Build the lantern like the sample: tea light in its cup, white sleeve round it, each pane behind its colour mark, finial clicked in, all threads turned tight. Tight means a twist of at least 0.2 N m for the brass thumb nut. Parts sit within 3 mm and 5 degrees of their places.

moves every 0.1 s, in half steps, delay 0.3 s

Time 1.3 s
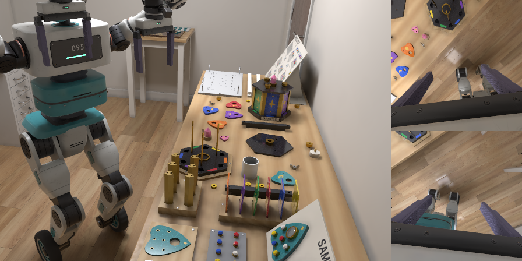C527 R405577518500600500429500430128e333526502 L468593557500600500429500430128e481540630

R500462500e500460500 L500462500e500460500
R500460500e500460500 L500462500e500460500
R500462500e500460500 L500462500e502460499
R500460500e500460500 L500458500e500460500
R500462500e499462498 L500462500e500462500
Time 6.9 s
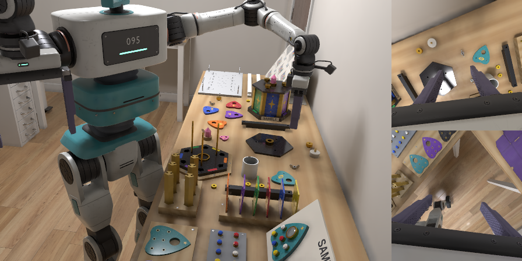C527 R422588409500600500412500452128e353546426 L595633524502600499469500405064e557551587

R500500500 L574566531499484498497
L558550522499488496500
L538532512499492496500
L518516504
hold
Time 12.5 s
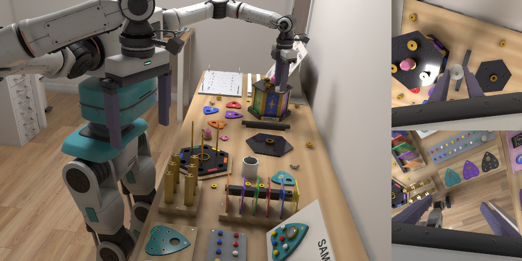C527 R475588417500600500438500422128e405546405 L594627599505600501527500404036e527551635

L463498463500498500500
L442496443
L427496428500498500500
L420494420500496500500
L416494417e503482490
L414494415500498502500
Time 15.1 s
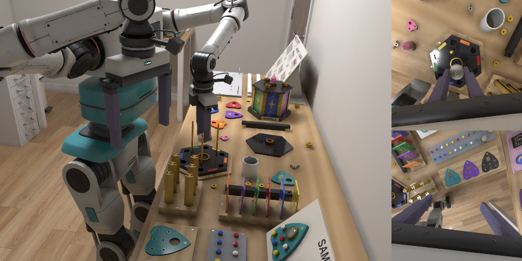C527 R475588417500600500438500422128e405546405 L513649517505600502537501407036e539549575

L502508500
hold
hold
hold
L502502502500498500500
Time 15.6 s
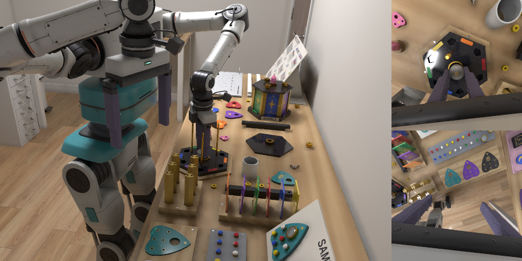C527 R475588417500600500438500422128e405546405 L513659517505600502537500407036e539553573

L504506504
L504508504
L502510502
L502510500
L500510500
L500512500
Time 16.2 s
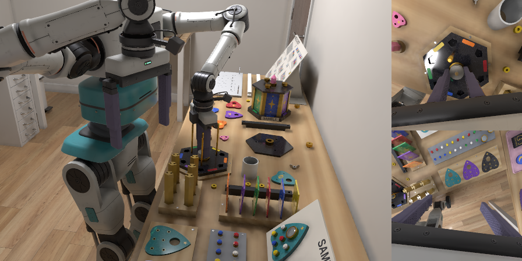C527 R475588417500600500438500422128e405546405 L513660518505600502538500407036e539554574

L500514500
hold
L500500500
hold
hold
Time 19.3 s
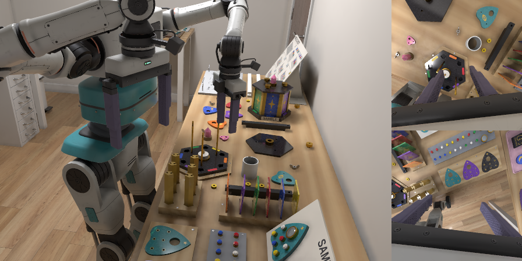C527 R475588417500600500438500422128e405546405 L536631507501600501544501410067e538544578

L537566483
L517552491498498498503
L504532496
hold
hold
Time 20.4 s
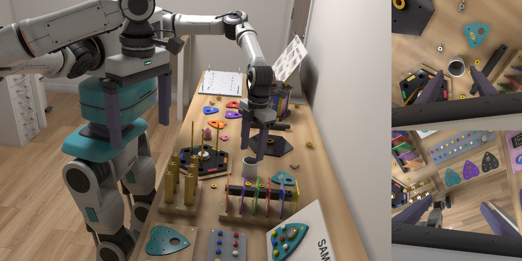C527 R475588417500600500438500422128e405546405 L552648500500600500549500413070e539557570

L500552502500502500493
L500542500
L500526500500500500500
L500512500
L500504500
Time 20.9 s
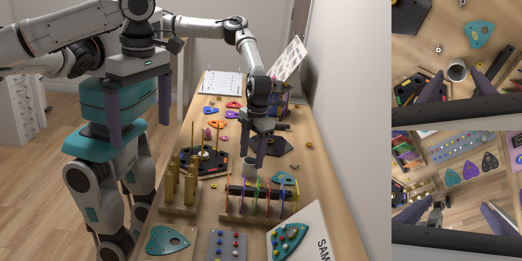C527 R475588417500600500438500422128e405546405 L552658500500600500549500413070e539564568

hold
L500500500500500500486
hold
hold
hold
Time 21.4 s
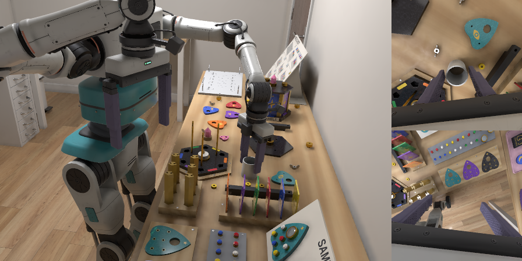C527 R475588417500600500438500422128e405546405 L552661500500600500549500413054e539565568

Re500500500 L500478500e500478500
L500450500e500462502
L500420500e501452512
L494402502
L479396510500502500500
L456406521502504500500
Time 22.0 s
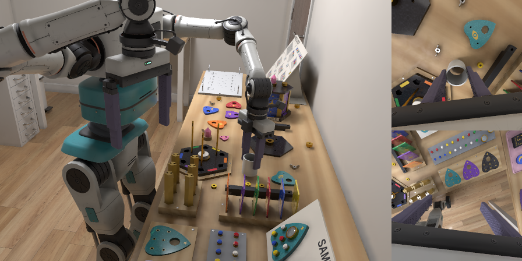C527 R475588417500600500438500422128e405546405 L552654500500600500549500413052e539558569

L434420529500506500500
L417436540500508502500
L406448545502510502500
L404456545502510502500e489456535
L408468543502508502500
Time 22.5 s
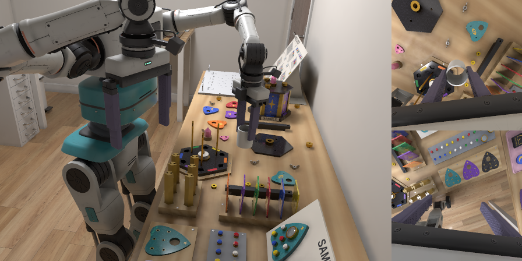C527 R475588417500600500438500422128e405546405 L541629505501600499546499411052e538543580

L415484539502506502500
L436512529500506502500
L458544519
L479578510502502502500
L492602501e514544473
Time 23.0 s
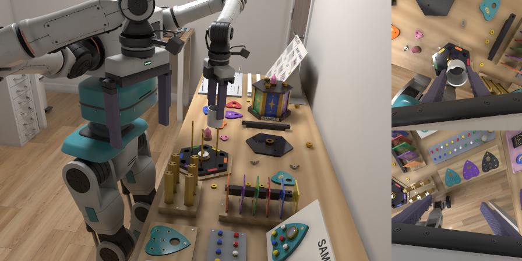C527 R475588417500600500438500422128e405546405 L517620516500600500539499408052e536535587

L498608500e512548471
L500598500
L500574500
L500548500
L500524500
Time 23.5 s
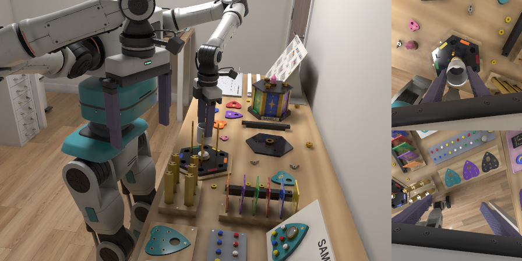C527 R475588417500600500438500422128e405546405 L514644518499600500537501407052e539547581

hold
hold
hold
hold
L500500500
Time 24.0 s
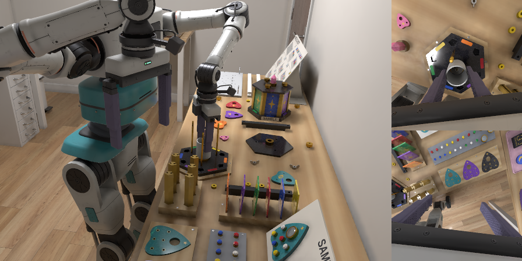C527 R475588417500600500438500422128e405546405 L513653518500600500537500407052e540551579

L500502500
L500506500
L500508500
L500508500
L500510500
L500510500
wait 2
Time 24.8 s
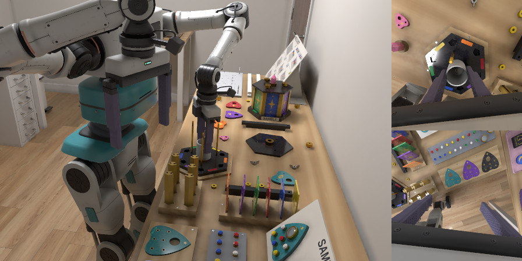C527 R475588417500600500438500422128e405546405 L514655518500600500537500407052e540552579

hold
L500500500500500500509
hold
hold
hold
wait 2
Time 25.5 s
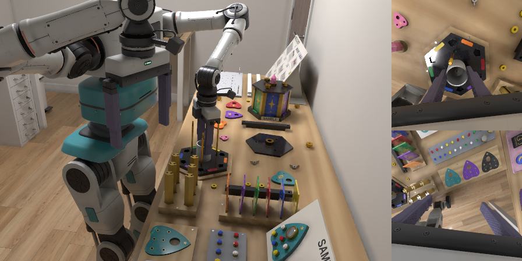C527 R475588417500600500438500422128e405546405 L514656518500600500537500407061e540553578

R500490500500508500500 L500488500
R500474500500524500500 L500466500
R505458508500544500495 L500440500
R510450523500562500500 L500416500
R519454538500574500485e521452514 L502412506e490446527
R526468554500578500500e525446516 L505420514
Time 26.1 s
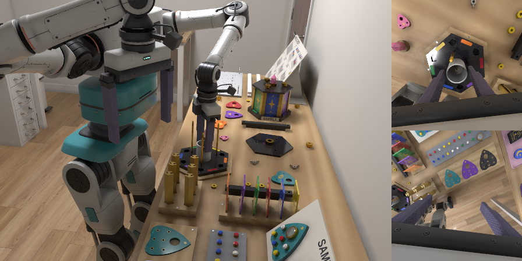C527 R475583417500600500425500434128e406543406 L514649518500600500537500407061e540549580

R533482567500580500488e531446518 L515432535
R538492577500582500500e543456517 L527442564
R542496583502582500488 L537450585
R542498583502582500500 L543458596
R542498583500582498487 L542462600
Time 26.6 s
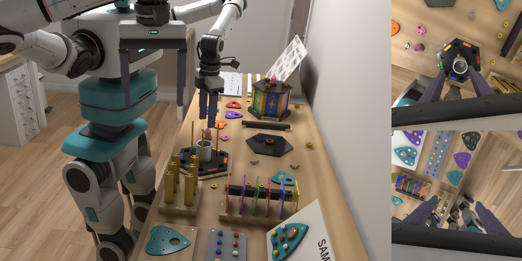C527 R482575432500600499400500501101e415530410 L517628526500600500537500407061e537537594

R542498583500582498500 L542464602e463506615
R542498583502582498488e553456536 L544464602e453512609
R542498581502582498500 L544464600e450520602
R540502579502580498489 L544464600e447528592
R536508575500580498500e551472542 L544464602e445532582
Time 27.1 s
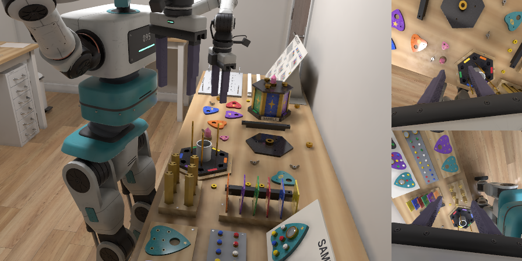C527 R494575455500600499429500570064e429516419 L528617552500600499537499407061e528539627

R531520565500582498494e545482536 L544464602e444536572
R526538548502582500500e533480537 L546464600e447536560
R518554531502582500500e526492522 L545464598
R509570519500582498500e524504506 L541466593
R505584508500582498500e520508500 L536472577
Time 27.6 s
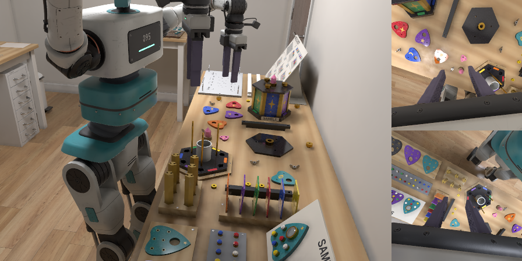C527 R503579474499600499497501600047e441507432 L540607579499600499537499407061e513548649

R502590502500582498500e522514496 L526480554
R500592500502582500500e529526488 L515488533
R500590498502580500500e533526491
R500592498500580500500e537536487 L504500502
R500592500498582498500e542546481
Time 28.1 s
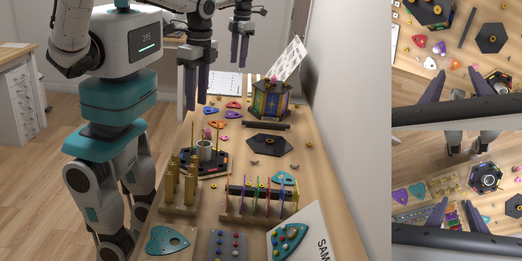C527 R504602477500600500567500574047e449511432 L547600597499600499537500407061e506554656

R500590500500580498500e541550483
R500584500500576500500e538536497
R498570500500564500500 L500500500
R500550500500546498500
R500528500500526498500
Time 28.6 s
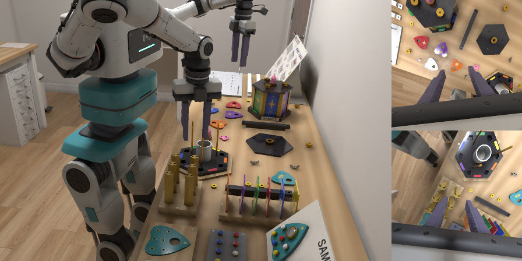C527 R504626476500600500600500509047e460522429 L548600597499600500537500407061e506554656

R500510500500512500500
hold
hold
hold
R502516498
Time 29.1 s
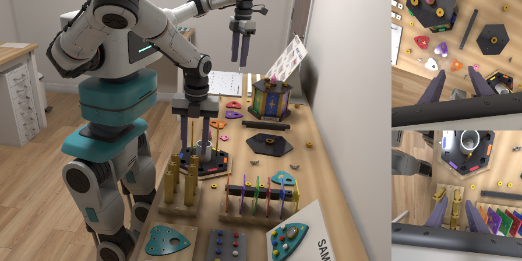C527 R504634476500600500599500485047e463523431 L548600597500600500538500407061e506554656

R502534498500498500491
R502550498
R502558498500500500485e527546490
R500548500e520550481
R500532500e511536487
R500516500
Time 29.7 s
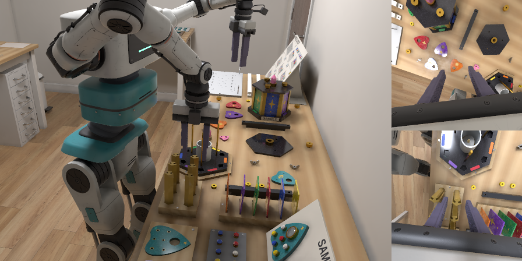C527 R505642476500600500599500486047e468529430 L548600597500600500538500407061e506554656

hold
hold
R500500498500500500487
hold
R500500500
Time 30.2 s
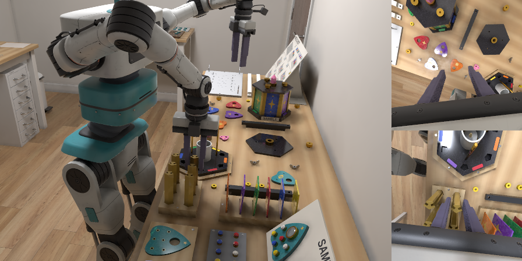C527 R505648476500600500599500486032e470534429 L548600597499600500538500407061e506554656

hold
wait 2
R500486500
R500472500
R500454500
R500440500500498500500
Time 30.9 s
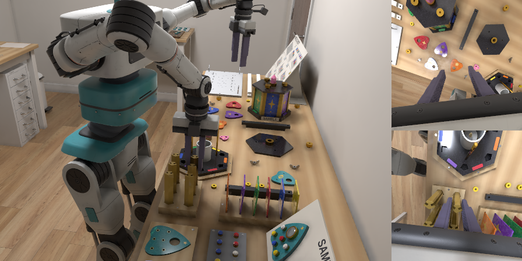C527 R505647476500600500599500486025e469533429 L548600597499600500538500407061e506554656

R500428500500484500500
R500422500500468500500
R500406500500446500500
R500392502500428502500
R503396512500418502500
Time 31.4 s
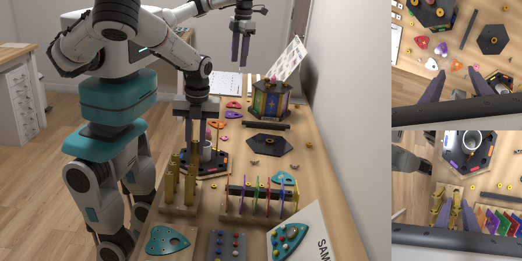C527 R505630476501600500600499498025e461526426 L548600597499600500538500407061e506554656

R506412529500416500500
R510436555500416500500
R514460577500414500500e547488546
R518480600500414500500
R521492612500416500500
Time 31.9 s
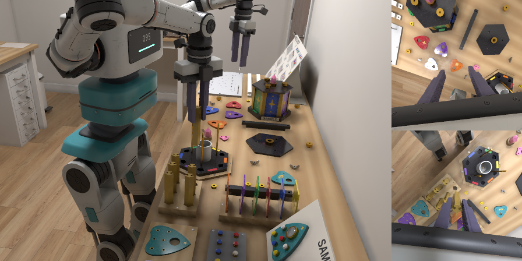C527 R506605482500600500575500566025e458522426 L548600597500600500538500407061e506554656

R523500616500416500500
R523500618502416498500
R521500616502416498500
R521504612502416498500
R518518598502416500500
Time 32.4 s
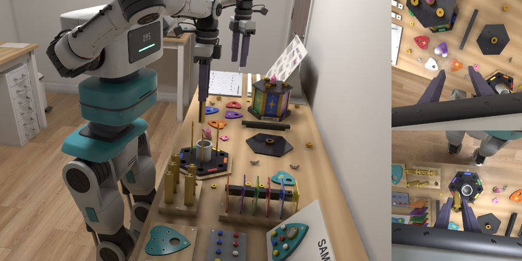C527 R511602512500600499504501600025e477524447 L548600597499600500538500407061e506554656

R516536581502416500500
R512564553502416498500
R506588529502416498500e527554520
R503606510502418498500
R502610502500420500500
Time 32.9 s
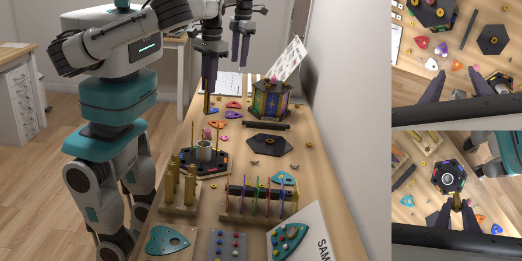C527 R516610536500600500432500573025e490534466 L548600598500600500538500407061e506554656

R500596498500434500500
R500576498500454500500
R498558500500476500500
R500544500
R500524500
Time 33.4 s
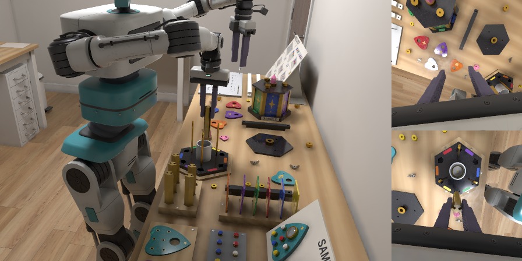C527 R516636537500600500401500517025e495550468 L548600597500600500538500407061e506554656

hold
hold
hold
hold
hold
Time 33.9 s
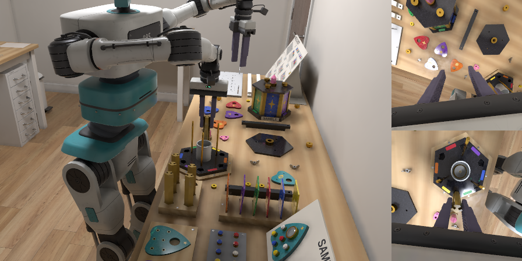C527 R516642537500600500401500514025e495553469 L548600597499600500538500407061e506554656

R500500498
R500502498
R500506498
R500510498
R500512500
R500512500
R500512500
R500510500
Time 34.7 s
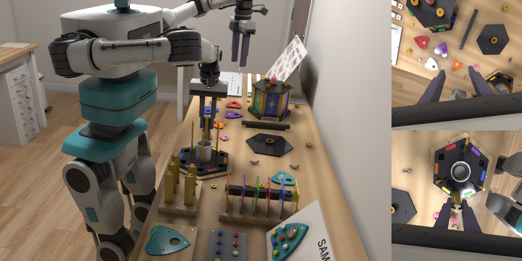C527 R516644537500600500401500514025e496554468 L548600597499600500538500407061e506554656

R500506500
hold
hold
hold
R500500500500500498515
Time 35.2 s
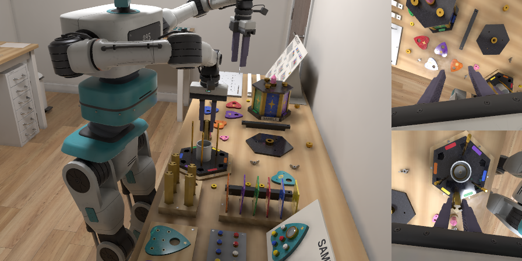C527 R516646537500600500401500514025e496555469 L548600597499600500538500407061e506554656

hold
hold
hold
hold
hold
R500488500
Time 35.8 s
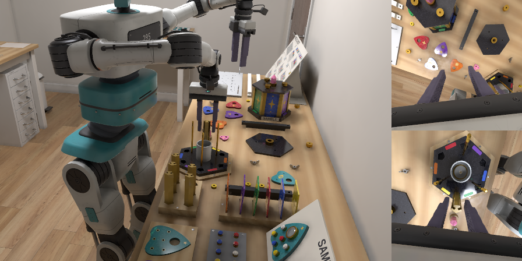C527 R516646537500600500401501514040e496555469 L548600597499600500538500407061e506554656

R500466500
R498442496
R493426487500500502500
R487428467
R474446442
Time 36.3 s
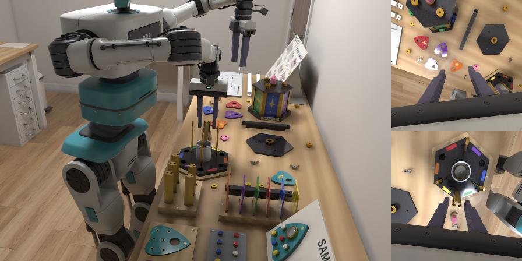C527 R516639537501600500401501514040e495551467 L548600597499600500538500407061e506554656

R464470419500500500503
R457492402e459480405
R456504394e451488402
R454508394e443496401
R452508394e435502403
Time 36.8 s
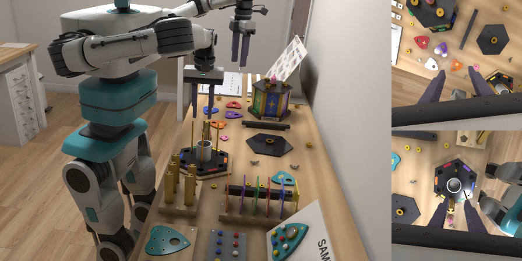C527 R508627519501600500401501514040e487543449 L548600597499600500538500407061e506554656

R452508392e425504406
R454510394500500502503e416506413
R458512400
R466516421
R478520448
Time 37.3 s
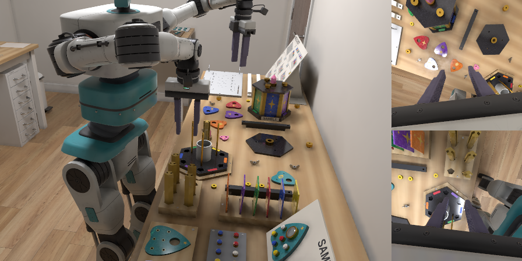C527 R496629491501600501401501514046e468543422 L548600597499600500538500407061e506554656

R488518473
R495508490
hold
hold
hold
